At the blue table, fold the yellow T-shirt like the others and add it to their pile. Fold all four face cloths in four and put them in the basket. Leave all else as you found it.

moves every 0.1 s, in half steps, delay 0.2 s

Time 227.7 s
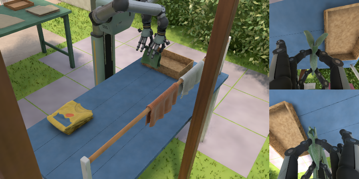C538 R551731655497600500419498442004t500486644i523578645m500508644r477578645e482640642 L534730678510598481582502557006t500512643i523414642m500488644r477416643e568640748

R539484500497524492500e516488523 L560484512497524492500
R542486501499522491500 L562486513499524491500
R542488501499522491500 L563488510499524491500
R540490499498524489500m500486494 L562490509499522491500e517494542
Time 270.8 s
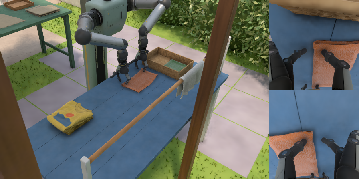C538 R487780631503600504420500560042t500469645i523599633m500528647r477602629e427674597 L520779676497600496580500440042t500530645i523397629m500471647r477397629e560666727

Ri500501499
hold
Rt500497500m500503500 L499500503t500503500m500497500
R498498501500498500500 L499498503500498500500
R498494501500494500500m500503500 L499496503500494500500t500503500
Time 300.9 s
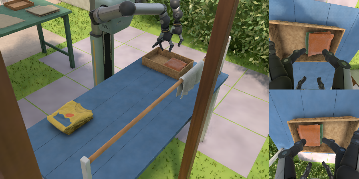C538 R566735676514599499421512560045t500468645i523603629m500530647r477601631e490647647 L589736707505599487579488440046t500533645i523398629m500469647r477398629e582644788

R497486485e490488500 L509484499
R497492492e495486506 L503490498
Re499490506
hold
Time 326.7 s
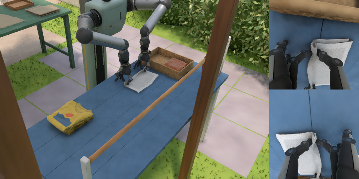C538 R493780627509600500420507560003t500488644i523587642m500509645r477577645e430672595 L526778672502600492580493440004t500512644i523422645m500491645r477421645e561667728

hold
hold
R497502502501500502500 L498500504
R495502503i500503498 L496500505e500496500
R495500506t500505499i500504497m500494498r500507497 L495502503501500502500t500496498i500494497m500507497r500494497e499494498
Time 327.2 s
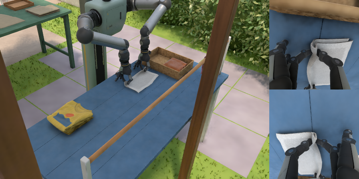C538 R493780627509600500420507560003t500488644i523587642m500509645r477577645e431672595 L526778672502600492580493440004t500512644i523422645m500491645r477421645e561667728

R495500506501500502500t500500499i500507495m500501500r500517491 L493502505t500501500i500484491m500501500r500484490
R493502505t500495501i500512491m500507502r500519489 L495502506501500502500t500506501i500482489m500494501r500483489
R493502505501500502500t500497500i500512491m500505501r500515490 L496500505t500504501i500483489m500495501r500487491
R495502506t500493501m500508501r500510492 L496500505501500502500t500507501i500488491m500491501r500489491
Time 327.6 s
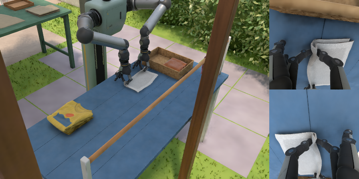C538 R492780628508600501420505560007t500486644i523590639m500511646r477591638e431672595 L525779672501600492580494440007t500514644i523410638m500489646r477409638e561666727

R495500506501500502500t500497500m500503500r500507494 L493500505t500503501m500497501r500492494
R492500506t500495500i500504497m500504500 L492502506501500502500t500505500m500495500
R492500506499500503500t500498500i500504496m500501500 L491502508501500502500t500502500m500499500r500497498
R491502508t500495500m500504500 L490502510502500503500t500504500i500499499m500496500
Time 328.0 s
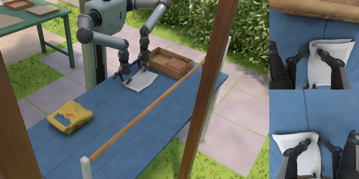C538 R490780629507600502420504560018t500482645i523598633m500517647r477601630e430672595 L524778673500600493580496440018t500519645i523398630m500483647r477398629e561666727

R490502510502500503500t500498500i500503497m500502500e496510498 L490502510t500501500m500499500
R488502508t500495500m500505500 L490502510501500502500t500504500m500496500
R488502508501500502500t500499500m500502500 L488500508501500502500t500501500m500499500
R490500510501498502500t500496500m500505500 L488500508502500503500t500504500m500496500
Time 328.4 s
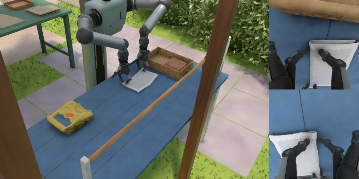C538 R488780630504600503420502560024t500478645i523602630m500520647r477602630e430673595 L522779675499600494580498440024t500521645i523398629m500480647r477397629e561667728

R491500508t500493500m500507500 L491502508t500507500m500493500
R495500506501500502500t500493500m500507500 L495502506t500508500m500492500
hold
Rt500497500
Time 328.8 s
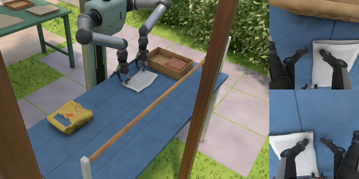C538 R487780632503600504420500560036t500472645i523602630m500527647r477602630e429673595 L520779676497600496580500440036t500527645i523398629m500474647r477397629e561667728

hold
Rt500498500m500501500
R498500501500498500500t500497500m500503500 L498500501500498500500t500503500m500497500
R498496501500496500500t500498500m500501500 L499498503500496500500t500501500m500499500
R498490501500494500500t500496500m500504500 L499494503500494500500t500504500m500496500
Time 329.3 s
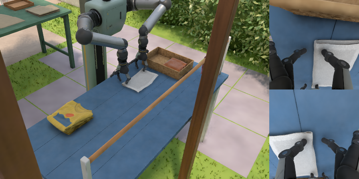C538 R487780632503600504420500560042t500469645i523602630m500529647r477602630e429673595 L520779676497600496580500440042t500530645i523398629m500471647r477397629e561667728

R501486502500490500500t500497500 L499490503498490501500
R501482502500486500500 L499486503498486501500
R503476501500482500500m500501500 L499482503498482501500m500499500
R504470499501478502500 L498478504500478500500
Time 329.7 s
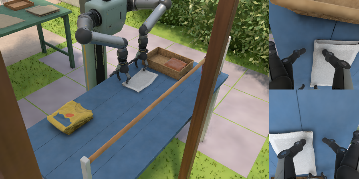C538 R487777632503600505416500555048t500466645i523602630m500532647r477602630e429672595 L520777676497600495584500445048t500533645i523398629m500468647r477397629e562666729

R506466498499474503500 L498474504500474500500
R513462494501470502500 L499470503497470499500
R519460492501466502500 L499468503497466499500
R526460492501464502500 L497466499498464501500e500480510
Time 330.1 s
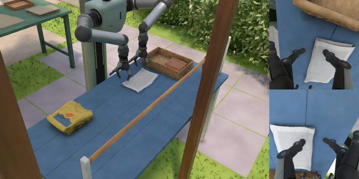C538 R488770631501600505408499539050t500466645i523602629m500533647r477602630e429667596 L520771677497600494592500461050t500534645i523398629m500467647r477397629e563664732

R530464491501464502500e526468513 L495466496498464501500e496478505
R535468488501464502500 L494466492498464501500
R540472487501464502500 L492468488498464501500
R544478489501464502500 L491472480498464501500
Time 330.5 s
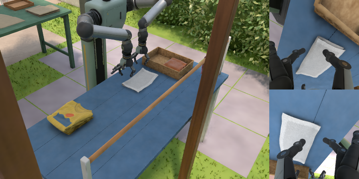C538 R494762628498600507401498513050t500466645i523602629m500533647r477602630e434661598 L520764676499600491599500487050t500534645i523398629m500467647r477397629e562660733

R545482491500464500500 L489478476498464501500
R549486493500462500500 L485486471498462501500
R550490495499462503500 L484492470497462499500
R550496499499464503500 L483498468497464499500
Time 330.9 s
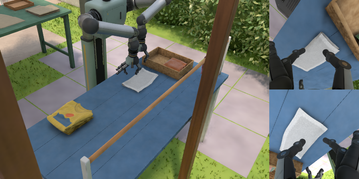C538 R505757625495600506402497481050t500466645i523602629m500533647r477602630e443658601 L517757670501600490598501518050t500534645i523398629m500467647r477397629e560659730

R549502505501464502500 L486502469498464501500
R549506508500464500500 L485506467498464501500e478506469
R548510513500464500500 L483508468498464501500
R544512518501464502500 L484510470497464499500
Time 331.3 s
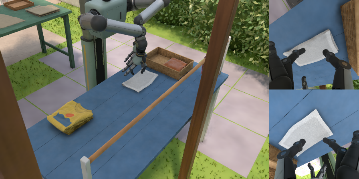C538 R515756625492600506409495458050t500466645i523602629m500533647r477602630e456656607 L514757664503599489591502542050t500534645i523398629m500467647r477397629e555660723

R541514521501466502500e550496531 L485510471496466501500
R535514522500470500500 L487510475496470501500
R527514522500472500500 L487510477498474501500
R522514521502476499500 L488510479498476501500
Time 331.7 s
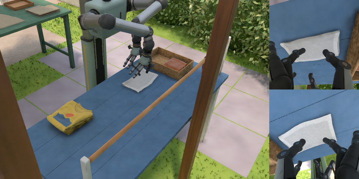C538 R525759629490599504424494436050t500466645i523602629m500533647r477602630e467656613 L511759657505599488577504564050t500534645i523398629m500467647r477397629e551663717

R518514519500480500500 L490508482497480499500e481496484
R512512518500484500500 L492506488499484498500e477484484
R507508514500488500500 L494504492500488500500e483486490
R504504509500492500500 L497504495498492501500
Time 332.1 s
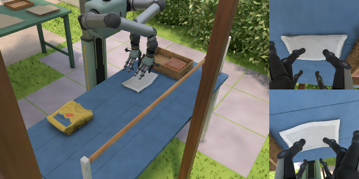C538 R530762633489599502436495423050t500466645i523602629m500533647r477602630e472657617 L509761652507599488565505576050t500534645i523398629m500467647r477397629e547663713

R503504505500496500500 L498502497498496501500
R502502503500498500500 L499502498500498500500
hold
hold
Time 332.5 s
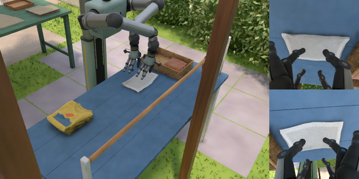C538 R531763634488599502440495420050t500466645i523602629m500533647r477602630e474657618 L508761651507599489560505580050t500534645i523398629m500467647r477397629e546662712

L499500503
hold
hold
R499504503 L498504501
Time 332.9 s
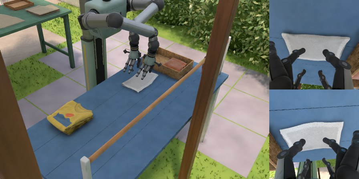C538 R531763634488599502440495420050t500466645i523602629m500533647r477602630e474657618 L508761651507599489560505580050t500534645i523398629m500467647r477397629e546662712

R499510503 L498510501
R499518503 L498518501
R498524504 L498524501
R498530504 L498530501
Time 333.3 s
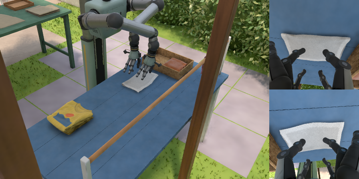C538 R531764635489599502440495420050t500466645i523602629m500533647r477602630e474658618 L508763651507599489560505580050t500534645i523398629m500467647r477397629e546664711

R499534503 L501534502
R501536504 L501536502
R499536506 L500536500
R499536506 L500536500
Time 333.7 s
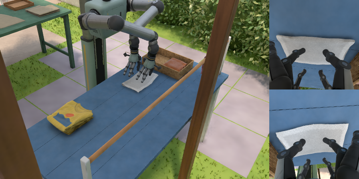C538 R531771635488599502440495420050t500466645i523602629m500533647r477602630e476663618 L509770651507599489560505580050t500534645i523398629m500467647r477397629e546668710

R499536503 L498534501
R499532503 L498530501
R498528504 L501528502e497510495
R499518503 L501520502e498506497
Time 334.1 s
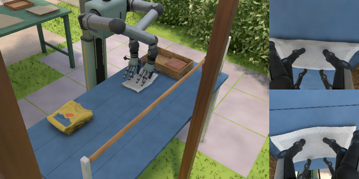C538 R531779636488599502440495420050t500466645i523602629m500533647r477602630e478667618 L509777651507599489560505580050t500534645i523398629m500467647r477397629e546673709

R499510503 L498510501
R499506503
hold
hold
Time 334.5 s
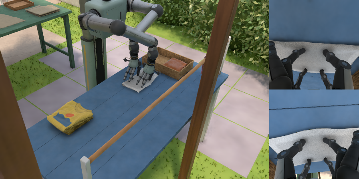C538 R531781636489599502440495420049t500466645i523602629m500533647r477602630e479669618 L509780650507599489560505580050t500535645i523398629m500467647r477397629e545674708

R498504501t500502500m500497499 Lt500498499m500504499
Rt500507499i500497503m500489498r500497502 Lt500493499i500503503m500511498r500502502
Rt500512498i500494505m500482496r500494505 Lt500488498i500506505m500518496r500506505
Rt500513497m500481495r500494505 Lt500486497m500519495r500508506
Rt500512498i500494505m500486497r500494505 L498504501t500487497i500506505m500514496r500507506
Rt500507499i500494505m500494499r500494505 Lt500492499i500506505m500506499r500506505
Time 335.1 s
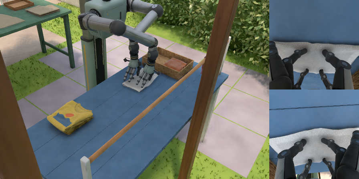C538 R531781636489599502440495420031t500472644i523599633m500521644r477599632e478669618 L509780650507599489560505580032t500529644i523401632m500479644r477401632e545674708

Rt500503500i500496503m500499501r500496503 Lt500496500i500504503m500501501r500503502
Rt500498501i500501499m500505502r500502498 Lt500502502i500499499m500494503r500498499
Rt500493502i500508494m500511503r500508494 Lt500506502i500493494m500489503r500496496
Rt500492502i500511491m500512503r500510492 Lt500508502i500489491m500488503r500493494
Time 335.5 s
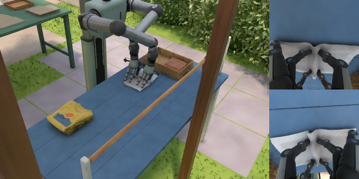C538 R531781636489599502440495420017t500480642i523593638m500514643r477593637e479669618 L509780650507599489560505580017t500521643i523407637m500486643r477408638e545674708

Rt500492502m500511502 Lt500508502i500491493m500488502
Rt500492502i500506494m500508502 Lt500508502i500493494m500491502r500495496
Rt500493502m500506501 Lt500508502i500497497m500493501
Rt500494502 Lm500495501
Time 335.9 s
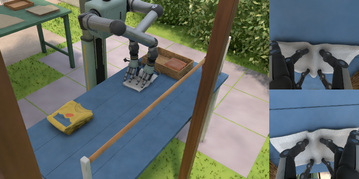C538 R531781636489599502440495420034t500474644i523600632m500526646r477602630e478669618 L509780650507599489560505580033t500525644i523399631m500474646r477406637e545674708

Rt500499501i500503497m500499500 Lt500502501m500501500r500492493
Rt500505499i500503498m500490498r500499501 Lt500495499i500502501m500510498r500494495
Rt500510497i500499500m500483495r500496504 Lt500489497i500506505m500517495r500498498
Rt500514496i500496503m500479493r500494505 Lt500487496i500506505m500521493r500503503
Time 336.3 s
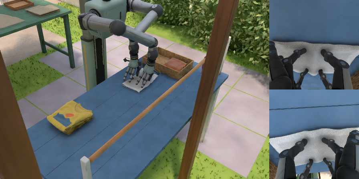C538 R531781636489599502440495420039t500472645i523599633m500529647r477602629e478669618 L509780650507599489560505580040t500528645i523397629m500471647r477403634e545674708

Rt500513497i500494505m500484495r500493506 Lt500487497i500506505m500516495r500506505
Ri500494505r500494505 Li500506505m500510498r500506504
Rt500508499i500493505m500493499r500494505 Lt500492499i500507505m500507499r500505504
Rt500505500i500494504m500496501r500493505 Lt500495500i500507504m500503501r500504503
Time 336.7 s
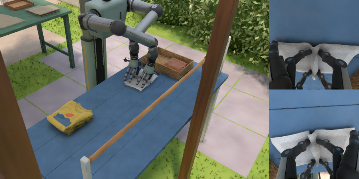C538 R531782636489599502440495420011t500482642i523596635m500511642r477597634e479669618 L509780650507599489560505580010t500517642i523404634m500490641r477406636e545674708

Rt500506499i500495503m500494499 Lt500494500i500507504m500504500r500505503
Rt500505499i500495503m500495499 Lt500496500i500507504m500502501r500503502
Rt500507498i500495503m500492497r500497502 Lt500494499i500507504m500506499r500501501
Rt500506499i500495503m500494499 Lt500495499i500507504m500504499r500502501
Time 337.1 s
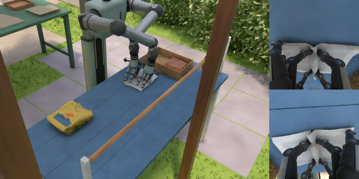C538 R531781636489599502440495420009t500484643i523589640m500511644r477590639e479669618 L509780650507599489560505580008t500515643i523412640m500490643r477412640e545674708

Rt500509497m500489496 Lt500492498i500506503m500509497r500501500
Rt500509497i500497501m500488495 Li500505502m500508497r500499500
Rt500510497m500487495 Lt500490496m500512495
Ri500498501 Lt500489496i500502501m500513495
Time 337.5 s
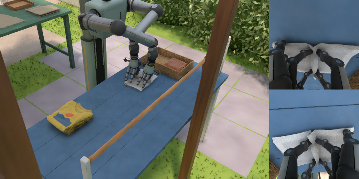C538 R531781636488599502440495420007t500486643i523584643m500511644r477588641e479669618 L509780650507599489560505580007t500514644i523420644m500490644r477416643e545674708

Ri500496501m500487495 Lm500514494r500499499
Rt500510496i500496502m500486494 Lr500503501
Lt500489496r500504502
Lr500504502
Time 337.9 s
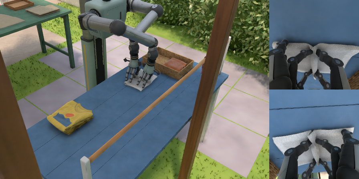C538 R531781636488599502440495420006t500487644i523579645m500511644r477587641e479669618 L509780650507599489560505580005t500513644i523422645m500490644r477414641e545674708

Lr500505503
Lm500514494
Lr500504502
Lr500501500
hold
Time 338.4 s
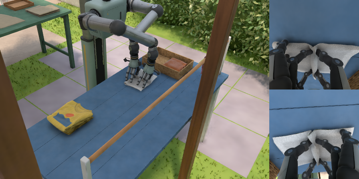C538 R531781636488599502440495420006t500487644i523578645m500511644r477587641e479669618 L509780650507599489560505580005t500513644i523422645m500490644r477420644e545674708

Lr500501500
Lr500502501
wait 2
R498500501 L498500501r500501500
R498496501 L498498501
R498490501 L498492501
R498484501 L498484501
R499478503 L499476503m500515494
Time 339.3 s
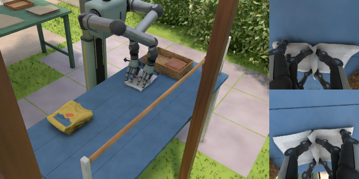C538 R531781636488599502440495420006t500487644i523578645m500511644r477587641e478668618 L509779650507599489560505580005t500512644i523422645m500490644r477423645e545673708

R501470502 L499470503
R501462502 L499464503
R499458503 L501460502t500489495
R501456504 L499458503
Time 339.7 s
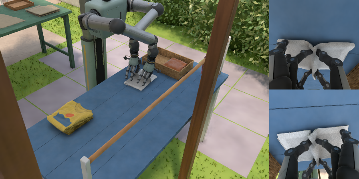C538 R531775636489599502440495420006t500487644i523578645m500511644r477587641e477664618 L509773651507599489560505580005t500512644i523422645m500490645r477422645e546669710

R501458504 L501458504
R501456504 L501456504
R501456504 L502456503e498466511
R502454506 L502456503
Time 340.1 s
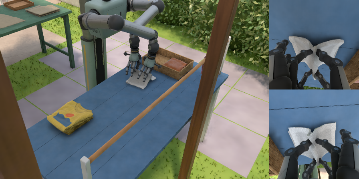C538 R531765636489599502440495420006t500487644i523578645m500511644r477587641e475659619 L509764651507599489560505580005t500512644i523422645m500490645r477422645e547664712

R502456506 L502456506
R502456506e496470512 L503456508
R503458508 L503458508
R504456509 L505458507e496462515
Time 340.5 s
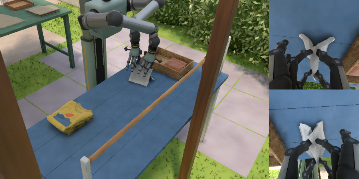C538 R532755637489599502440495420006t500487644i523578645m500511644r477587641e473653620 L510754652507599489560505580005t500512644i523422645m500490645r477422645e547657715

R504458509 L505458507e491450518
R503464508 L503464508e492460517
R503470508 L503470508e497478514
R503476508 L505476507e501486512
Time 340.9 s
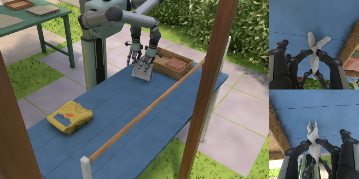C538 R533746639489599502440495420006t500487644i523578645m500511644r477587641e472647623 L511745653507599489560505580005t500512644i523422645m500490645r477422645e546648719

R503482505 L503482505
R501488504 L501488504
R499492503 L501494504
L499498503
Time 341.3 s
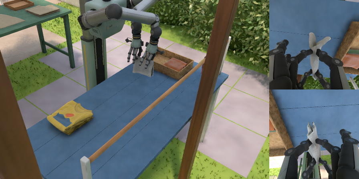C538 R534741640489599502440495420006t500487644i523578645m500511644r477587641e472645624 L512740654507599489560505580005t500512644i523422645m500490645r477422645e546646721

hold
hold
hold
hold
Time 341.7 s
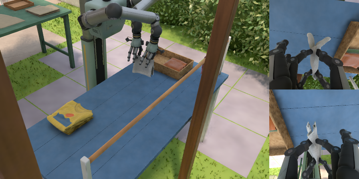C538 R534740640489599502440495420006t500487644i523578645m500511644r477587641e472645624 L512739654507599489560505580005t500512644i523422645m500490645r477422645e546646721

hold
hold
hold
hold
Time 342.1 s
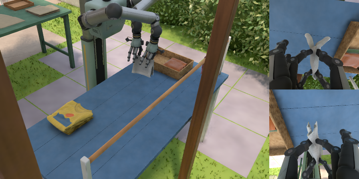C538 R534740640489599502440495420006t500487644i523578645m500511644r477587641e472645624 L512739654507599489560505580005t500512644i523422645m500490645r477422645e546646721

hold
hold
hold
hold
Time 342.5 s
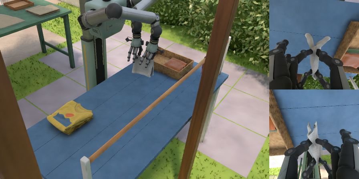C538 R534740640489599502440495420006t500487644i523578645m500511644r477587641e472645624 L512739654507599489560505580005t500512644i523422645m500490645r477422645e546646721

hold
hold
hold
hold
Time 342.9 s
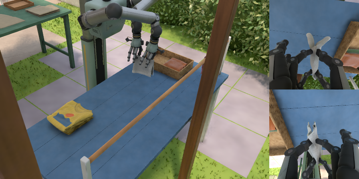C538 R534740640489599502440495420006t500487644i523578645m500511644r477587641e472645624 L512739654507599489560505580005t500512644i523422645m500490645r477422645e546646721

hold
hold
hold
hold
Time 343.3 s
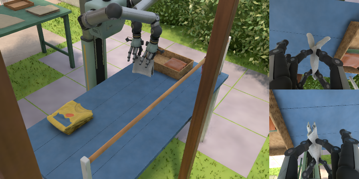C538 R534740640489599502440495420006t500487644i523578645m500511644r477587641e472645624 L512739654507599489560505580005t500512644i523422645m500490645r477422645e546646721

hold
hold
hold
hold
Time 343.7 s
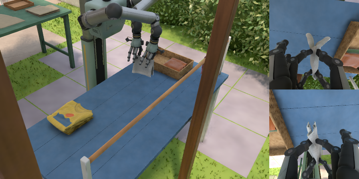C538 R534740640489599502440495420006t500487644i523578645m500511644r477587641e472645624 L512739654507599489560505580005t500512644i523422645m500490645r477422645e546646721

hold
hold
hold
hold
